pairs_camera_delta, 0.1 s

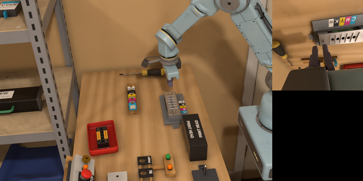R 131 -38 1459, 7 81 58, 14 57 -81, 13. Base. Camera 1755, -7 -82 -57

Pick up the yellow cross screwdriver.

position x=-4 y=-11 z=+9 rotation rx=-2.3 ry=-22.2 rz=-16.1 | base forward=+0 left=+0 turn_left=+0.0
